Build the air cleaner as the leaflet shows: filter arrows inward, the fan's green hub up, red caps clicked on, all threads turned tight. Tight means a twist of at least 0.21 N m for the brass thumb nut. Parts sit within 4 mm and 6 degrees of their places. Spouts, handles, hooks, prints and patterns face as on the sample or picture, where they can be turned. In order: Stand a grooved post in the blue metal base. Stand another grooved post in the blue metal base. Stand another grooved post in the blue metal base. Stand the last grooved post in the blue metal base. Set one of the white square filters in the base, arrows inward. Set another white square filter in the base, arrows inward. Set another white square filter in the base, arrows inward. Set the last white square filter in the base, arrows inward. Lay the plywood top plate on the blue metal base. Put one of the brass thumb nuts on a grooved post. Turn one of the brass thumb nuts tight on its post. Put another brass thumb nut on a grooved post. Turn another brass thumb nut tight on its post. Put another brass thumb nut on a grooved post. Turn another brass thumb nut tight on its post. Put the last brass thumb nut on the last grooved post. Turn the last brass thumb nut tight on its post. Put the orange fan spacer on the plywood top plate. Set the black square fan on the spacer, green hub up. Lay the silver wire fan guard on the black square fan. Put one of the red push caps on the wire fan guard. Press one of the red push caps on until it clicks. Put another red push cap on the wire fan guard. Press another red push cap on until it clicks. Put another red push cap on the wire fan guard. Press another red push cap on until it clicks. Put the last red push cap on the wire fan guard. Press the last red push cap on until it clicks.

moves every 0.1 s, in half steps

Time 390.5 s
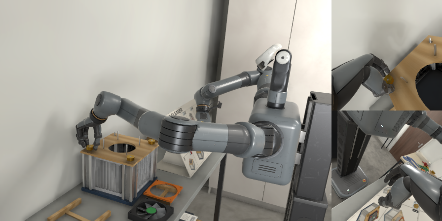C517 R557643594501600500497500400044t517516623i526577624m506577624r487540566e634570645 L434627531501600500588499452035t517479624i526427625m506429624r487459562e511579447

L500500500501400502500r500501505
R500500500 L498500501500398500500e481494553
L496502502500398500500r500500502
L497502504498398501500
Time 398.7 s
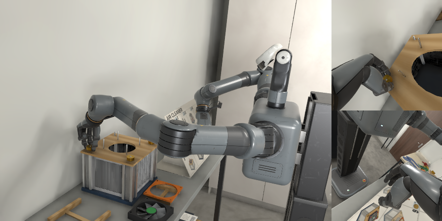C517 R557643594501600500497500400044t517516623i526577624m506577624r487540566e634570645 L435629532500600499557500418020t518472623i525437624m506435624r487460559e510582447

L496498497500590500500
L496498495502590499500
L494498496499592498500t498490497r500499499
L496498500499578498500
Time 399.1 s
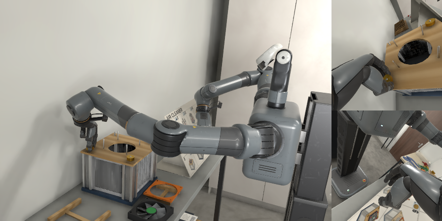C517 R557643594501600500497500400044t517516623i526577624m506577624r487540566e634570645 L435628531500600499493499400021t519472623i525436624m506435624r487459558e506587460

L496498502502542499500
Lt496490498r500499499
L496498502500502500500
hold
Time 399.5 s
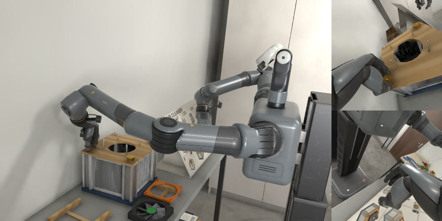C517 R557643594501600500498500400044t517516623i526577624m506577624r487540566e634570645 L435628531500600500482500402021t518472623i525436624m506435624r486457557e504588467

hold
L496498502499496498500t498494499i500503500m500503499e499488503
L496496502499490498500t500499500i500501500m500501500e503488492
L495494503500458500500t500501500i500499500m500499500
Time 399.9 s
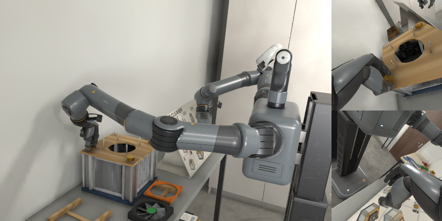C517 R557643594501600500498500400044t517516623i526577624m506577624r487540566e634570645 L435628531500600500485500401022t518473624i525436625m506434625r486457557e504586466

L496494502502426499500t500501500i500498500m500498500
L500496500502410499500t500501500i500498500m500497500
L502496499502408499500t500501500i500498500m500497500
L504496503503410501500t500503500i500495500m500496500r500501503
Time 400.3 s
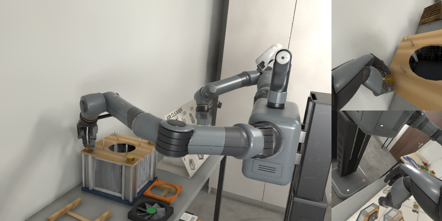C517 R557643594501600500497500400044t517516623i526577624m506577624r487540566e634570645 L434627531500600499552499415028t518476624i525433625m506431625r486457557e509583450

L503498505503412501500i501495500m500496500r500502506e515470475
L500502504502410499500t499502500r500503507
L498502501502404499500r500501506
L500502500500400500500r500500504
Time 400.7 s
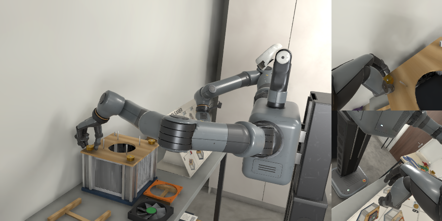C517 R557643594501600500497500400044t517516623i526577624m506577624r487540566e634569645 L434628531501600500595500468034t517478624i526428625m506428625r487460564e511578448

L498500501500398500500
L496500502500398500500r500500502e478494570
L497502504499398498500
L499502503499398498500
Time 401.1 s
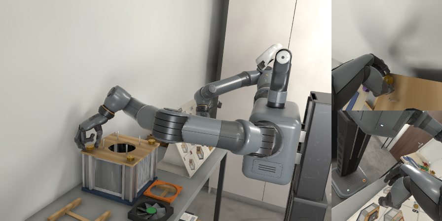C517 R557643594501600500497500400044t517516623i526577624m506577624r487540566e634569645 L434628532500600501591499542034t517479624i526428625m506428625r487460567e506578462

L500504500499398498500
L502504499497418499500e494506589
L503502501497458499500
hold
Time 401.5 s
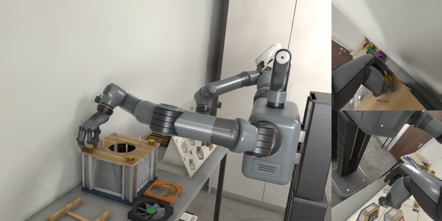C517 R557643595501600500497500400044t517516623i526577624m506577624r487540566e634570645 L434628532500600500562500578034t517479624i526428625m506428625r487460567e505579478

L503500496499498498500
hold
hold
L499500503500500500500
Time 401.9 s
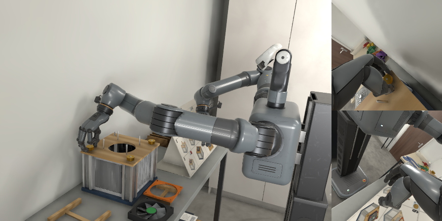C517 R557643594501600500497500400044t517516623i526577624m506577624r487540566e634569645 L434628532500600500562500579034t517479624i526428625m506428625r487460567e505579478

Lt500496500i500502500m500502500
Lt500493500i500505500m500505500
L501500497500502500500m500505500
Lt500494500i500505500m500505500
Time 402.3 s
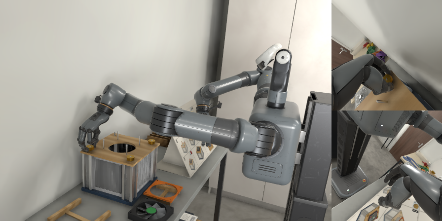C517 R557643594501600500497500400044t517516623i526577624m506577624r487540566e634569645 L434628532500600500562500578026t517473624i525432625m506431625r487460567e505579478

L500500500500502500500t500499500i499505500m500500499
Li500503500m500499500
L500500500500506500500t500494498i500502499m500503499r500500499
L500500500500538500500t500490497i500503498m500506498r500500497
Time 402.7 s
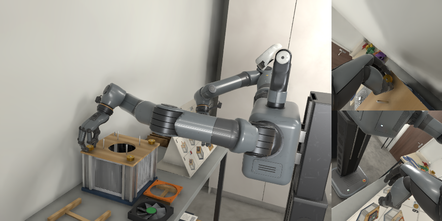C517 R557643594501600500497500400044t517516623i526577624m506577624r487540566e634569645 L434628532500600499567500574023t517472624i525434625m506431625r487460566e505579478

L500500500500574500500t500493498i500502499m500505499
L504500498502592499500t500494499r500500497
L503498496502598499500t500493498i500501500m500505499r500500497e518492407
L502500495501600502500t500492498i500502500m500506498r500500497
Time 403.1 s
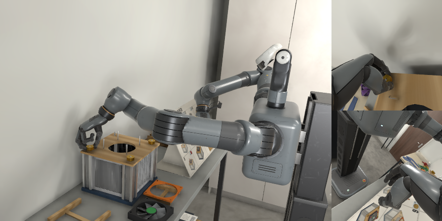C517 R557643594501600500497500400044t517516623i526577624m506577624r487540566e634570645 L434628532501600500599499515021t518471624i525435624m506433625r487460562e507578460

L500500496501602502500t499490497i500503499r500500497
L500500496500602500500t499489497i500503499m500506498r500500497
L497498495500600500500i500503499e517498461
L496498495502596499500r500499497
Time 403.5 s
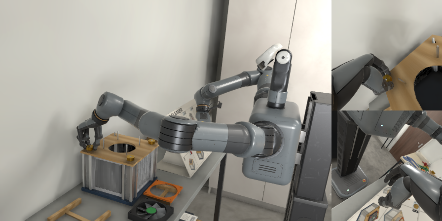C517 R557643594501600500497500400044t517516623i526577624m506577624r487540566e634570645 L435629532501600499582499443020t519471623i525436624m506433624r487460559e511579448

L496498495503590501500t498489497
L494498496501588502500
L493498499500590500500r500499499e478538542
L493498499500592500500
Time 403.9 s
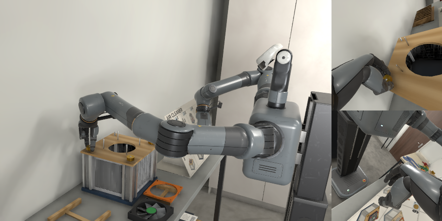C517 R557642594501600500498500400044t517516623i526577624m506577624r487540566e634570645 L435629531500600499529499404020t519471623i525436624m506433624r487458557e509583451

L491498500502592499500
L493498499502582499500
L495498503502548499500
hold
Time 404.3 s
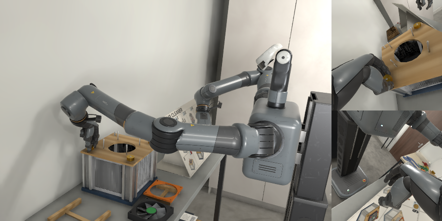C517 R557643594501600500498500400044t517516623i526577624m506577624r487540566e634569645 L435628531501600500483500401020t519471624i525435624m506434624r487458557e504587467

Lt496489497r500499500
hold
Lt497493498i500502500m500504499
L495498504500498500500t500498500i500501500m500501500r500501500
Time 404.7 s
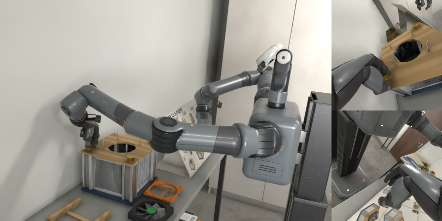C517 R557643594501600500498500400044t517516623i526577624m506577624r487540566e634569645 L435628531501600500482500402021t519471624i525435624m506433625r486457557e504587467

L495496503500484500500t500501500i500499500m500499500r500501500
L495496503500450500500t500501500i500498500m500498500
L497496504500422500500t500501500i500498500m500497500
L503496501501410502500t500500499i500498500m500497500e525474417
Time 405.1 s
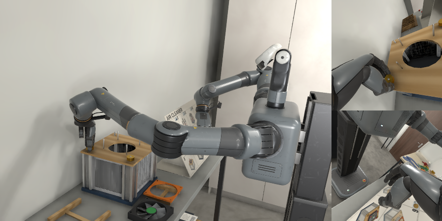C517 R557643594501600500497500400044t517516623i526577624m506577624r487540566e634569645 L434628531500600499524499403027t519476624i525433624m506431625r487458557e506587456

L504496500503408501500t500503499i500495500m500496500r500501502
L504496503502410499500t499504499i500496500r500501505
L502498504502410499500t498503500r500500506
L499500503502406499500i500499500r500501506
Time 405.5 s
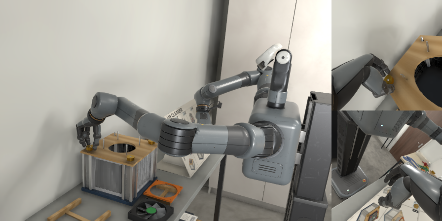C517 R557643594501600500497500400044t517516623i526577624m506577624r487540566e634570645 L435627531501600500580499440034t518479623i526429624m506428625r487459562e511581447

L498502501502400499500i500499500r500501505
L498502501500398500500r500501504e486490540
L499500503500398500500
L497500504500398500500
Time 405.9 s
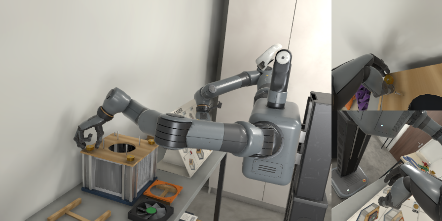C517 R557643594501600500497500400044t517516623i526577624m506577624r487540566e634570645 L434627532500600501599499511035t517479624i526428624m506428625r487460566e508579454

L498504501498398501500
L498504501497400499500e483500599
L498504501499400498500
L501502502499428498500
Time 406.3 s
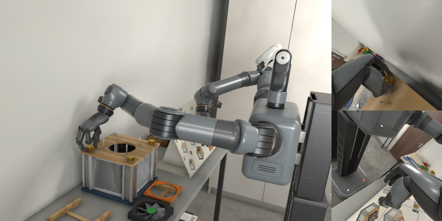C517 R557643594501600500497500400044t517516623i526577624m506577624r487540566e634570645 L434628532500600501567500574035t517479624i526428624m506428625r487460566e504580474

L503502501499468498500
hold
L503498496
Lt500499500m500501500
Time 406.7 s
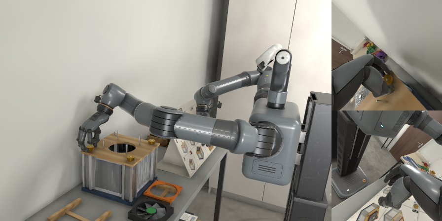C517 R557643594501600500497500400044t517516623i526577624m506577624r487540566e634570645 L434628532500600500561500579035t517479624i526428624m506428625r487460566e504581478

Lt500495500i500504500m500505500
L499502503500502500500
Lt499495500i500504500m500505500
L502500499500502500500t499496500i500504500m500500499
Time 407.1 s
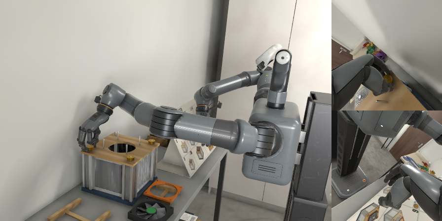C517 R557643594501600500498500400044t517516623i526577624m506577624r487540566e634570645 L434628532500600500562500578026t517474624i525432624m506432625r487460566e504581478

Lt500496500i500504500
L500500500500502500500t500501500i500504500
Lt501493498i500503499m500506499
L500500500500504500500t502480493i499509497m500511497r500500497
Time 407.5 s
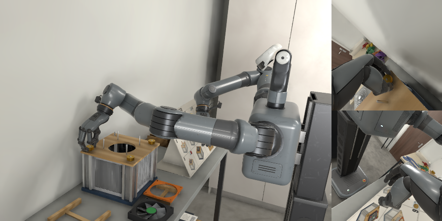C517 R557643594501600500497500400044t517516623i526577624m506577624r487540566e634570645 L434628532500600500563500577023t517472623i525434624m506432624r487460566e504581477

L500500500500532500500t504469487i499514495m500516494
L500498500500572500500t503473490i499512496m500514495r500500497
L502498499500598500500t502479493i499509498m500512496r500500497e512490404
L501498497500608500500t502476491i499510497m500513495r500500497
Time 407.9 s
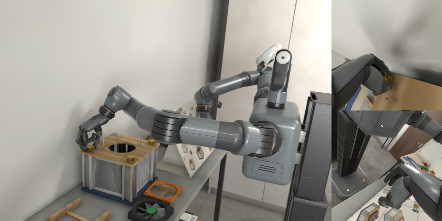C517 R557643594501600500497500400044t517516623i526577624m506577624r487540566e634570645 L434629532501600499595500532020t517470623i525436624m506433624r487460562e505580464

L501498497500610500500t503473489i499511496m500515494r500500497e525492408
L499498498501610502500t503470488i499512496m500515494r500500497
L499498498503604501500
L498498496502598499500t502470488r500499497
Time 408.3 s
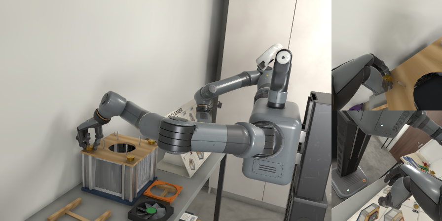C517 R557643594501600500497500400044t517516623i526577624m506577624r487540566e634570645 L435629532501600499589499455019t518470623i525436624m506433624r487460559e510580448

L496498497500592500500
L495498498501590502500
L495498498503588501500r500499499
L493498499500594500500
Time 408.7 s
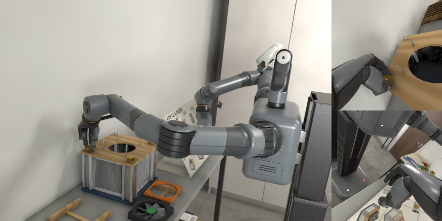C517 R557643594501600500497500400044t517516623i526577624m506577624r487540566e634570645 L435629531500600499541499409019t518470623i525436624m506433624r487458557e510583448

L491498500500600500500
L494498501502574499500
L495498503502532499500
Lt499470488r500499500
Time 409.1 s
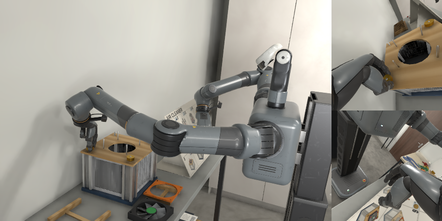C517 R557643594501600500498500400044t517516623i526577624m506577624r487540566e634569645 L435628531500600500500500400019t520470623i525436624m506434624r487458557e506587460

hold
hold
L495498504500514500500
L495498503500532500500
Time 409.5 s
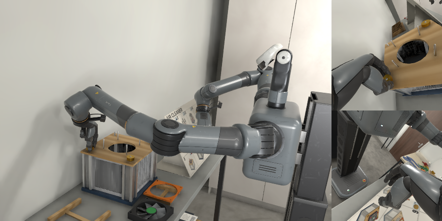C517 R557642594501600500498500400044t517516623i526577624m506577624r487540566e634569645 L435628531500600500492500400019t519470623i525436624m506434624r486457557e505587462

L495498503502530499500t498471488
hold
hold
Lt498474490i499511496m500513495
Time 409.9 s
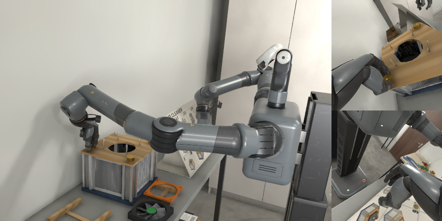C517 R557643594501600500498500400044t517516623i526577624m506577624r487540566e634569645 L435628531501600500482500402019t519470623i525436624m506434624r486457557e504587467

L495496504500498500500t498488497i500505499m500506498
L495494504t500501500i500499500m500501500
L495494504501492502500t500501500m500499500
L495492504501460502500t500501500i500498500m500498500
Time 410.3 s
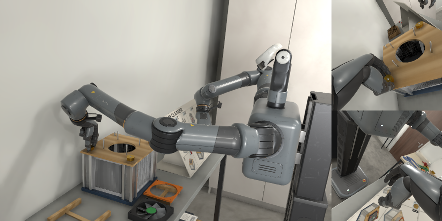C517 R557643594501600500497500400044t517516623i526577624m506577624r487540566e634569645 L434628531500600500485500401023t520474624i525434624m506434624r486457557e504587466

L499494503500426500500t499500500i500498500m500497500
L502496499502410499500t500501499i500497500m500496500
L504498500502406499500t499506499i501492500m500493500r500502504
L504500503502406499500t498507499i501494500m500495500r500501505
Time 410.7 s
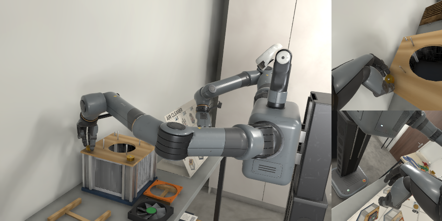C517 R557643594501600500497500400044t517516623i526577624m506577624r487540566e634569645 L434627531501600499546499411030t519476623i526430624m506429624r487458557e509584450

L502502504502408499500i500495500r500501505
L501504502500406500500t498502500m500499500r500501506
L498504501500402500500e493490519
L499502503501398502500r500501504
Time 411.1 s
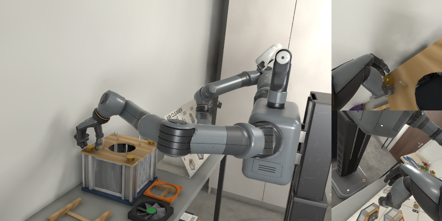C517 R557643594501600500497500400044t517516623i526577624m506577624r487540566e634570645 L434628531501600500593499462040t517482623i526426624m506426624r487460565e510581448

L499504503500396500500
L499504503500420500500e483498552
L498500501500462500500
hold
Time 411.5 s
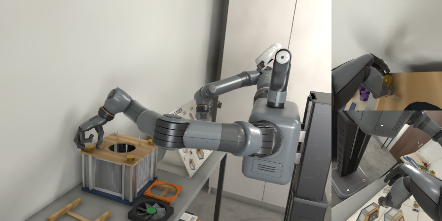C517 R557643595501600500497500400044t517516623i526577624m506577624r487540566e634569645 L434628532500600500599500517040t517482623i526426624m506426624r487460566e507581457

L500500496500498500500
hold
hold
L500500504t500495500i500504500m500505500
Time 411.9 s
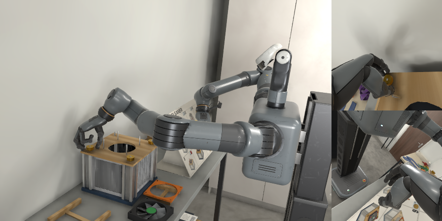C517 R557643594501600500498500400044t517516623i526577624m506577624r487540566e634569645 L434628531500600500598500518040t517482623i526426624m506426624r487460566e507581457

L499500503500502500500
L500498500i500504500m500505500
L501498497500502500500t500497500i500504500m500505500
L502500499t500497500i500504500m500505500
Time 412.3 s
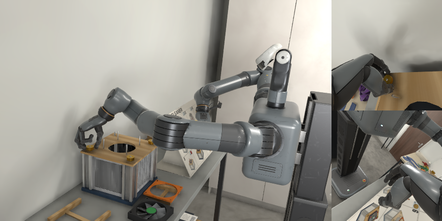C517 R557643594501600500498500400044t517516623i526577624m506577624r487540566e634569645 L434628532500600500599500516028t517476623i526431624m506432625r487460566e507581457

L500500500500502500500i500504500m500505500
Lt500497500i500504500m500501500
L500500500500502500500t500501500i500504500
Li500504500
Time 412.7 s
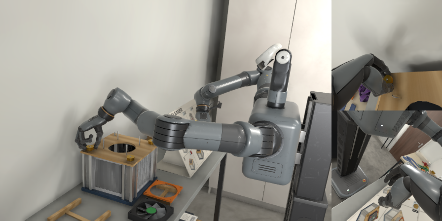C517 R557643594501600500498500400044t517516623i526577624m506577624r487540566e634569645 L434628532500600500599500515025t517476623i525435625m506434625r487460566e507581457

L501500502500506500500t501495499i500502500m500504499
L503500501500530500500t502482496i499507498m500509497r500500498
L502500499500554500500t502476493i499510496m500512495r500500497
L502500499500566500500i499510496m500512495
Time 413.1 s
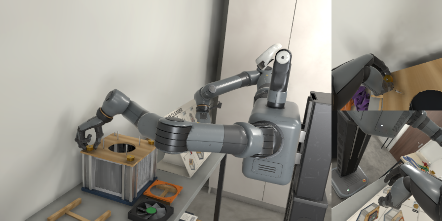C517 R557643594501600500498500400044t517516623i526577624m506577624r487540566e634569645 L434628532500600500600500494021t518473623i525437624m506435624r487460565e508582452

L500500500500566500500t500478493i499511496m500513495r500500497e513498467
L500498500501542502500t500476492i499512496m500514494r500500497
L499498498501516502500t499478493i499510497m500513495
Lt499474491i499512496m500514494r500500497
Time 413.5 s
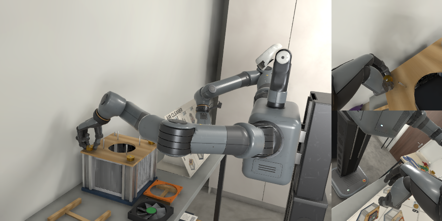C517 R557643594501600500497500400044t517516623i526577624m506577624r487540566e634569645 L434629532500600500593500462019t520472623i525438624m506436624r487460561e510581448

Lt499471489i499513496m500516493
Lt499470488i499514495r500499497
hold
L499500498500516500500r500499498
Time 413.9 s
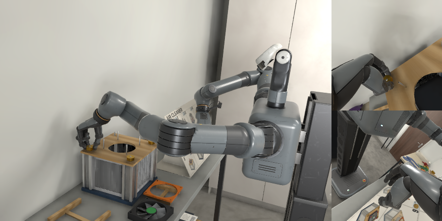C517 R557643594501600500497500400044t517516623i526577624m506577624r487540566e634569645 L434629532500600500592500461018t519471623i525438624m506436624r487459558e510581448

L498500496500546500500
L498498496500550500500
L499498498500528500500t498470488r500499499
hold
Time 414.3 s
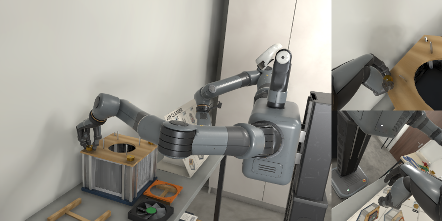C517 R557643594501600500497500400044t517516623i526577624m506577624r487540566e634569645 L435628532500600500579500439018t520471623i525438624m506436624r487458557e511582446

L497498499
hold
L498500496500518500500t497470488m500516493r500499500
L498500496498548501500
L496500497498552501500
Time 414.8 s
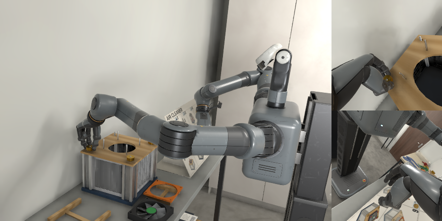C517 R557643594501600500497500400044t517516623i526577624m506577624r487540566e634569645 L435628532501600500568500427018t520471623i525438624m506436624r486457557e511583447

L496500497501528502500
Lt495470488
L497500499500502500500
hold
hold
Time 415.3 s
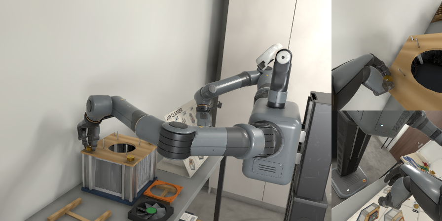C517 R557643594501600500497500400044t517516623i526577624m506577624r487540566e634569645 L435628532500600500559500420018t519471623i525438624m506436624r486457557e510583447

L496500497500534500500
L496500497500560500500
L495500498500544500500
L496500500500518500500t494470488i499513496
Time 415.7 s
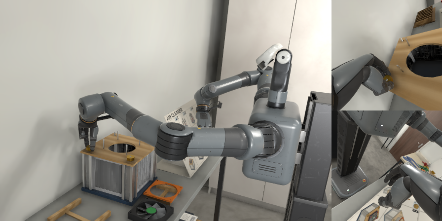C517 R557643594501600500498500400044t517516623i526577624m506577624r487540566e634569645 L435628532501600500536500407018t520471623i525438624m506437624r486457557e508586451

hold
hold
L495500498498532501500
L495500498498558501500e483506552
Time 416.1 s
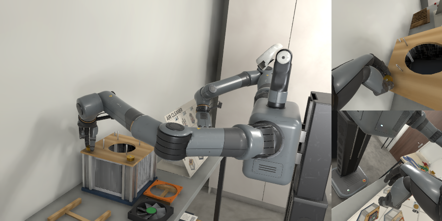C517 R557643594501600500498500400044t517516623i526577624m506577624r487540566e634569645 L435628531500600500527500404018t520471623i525437624m506436624r486457557e508586453

L496500500500546500500t493470488i499514495
L496500500
hold
Lt492470488
Lt494477492i499511497m500512495
